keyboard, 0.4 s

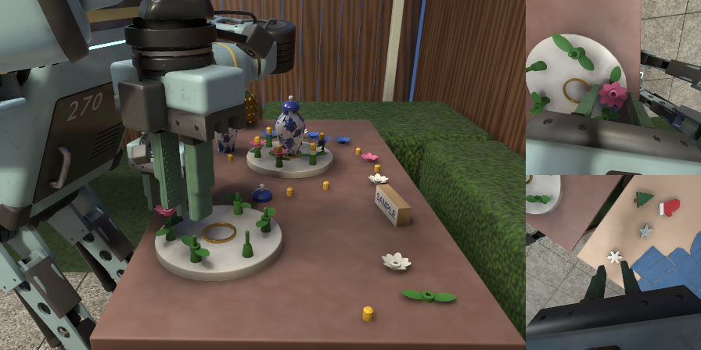R -71 179 353, 0 100 0, 79 0 -62, 27. L -178 370 703, 0 100 0, -93 0 36, 49. Base. Camera 461, 0 40 92, 100 1 0

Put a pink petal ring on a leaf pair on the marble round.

L> f4 x2
